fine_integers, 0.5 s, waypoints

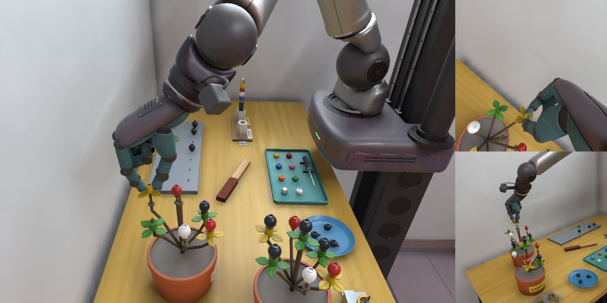R 488 378 201, 0 0 -100, 99 17 0, 1, tips 15 35 124, 16 56 125, 7 45 63, -10 42 56, -22 42 51. Camera 382 782 522, -2 -84 -54, -100 0 3
48823,37822,20128,-20233,-24012,-14,67,1494,3498,12359,1611,5592,12493,656,4538,6291,-1040,4232,5592,-2203,4186,5060

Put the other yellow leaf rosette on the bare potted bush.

48743,37886,19859,-20662,-24706,947,30,1617,4743,11941,1805,4374,12036,652,4540,6283,-1062,4254,5579,-2161,4187,5044
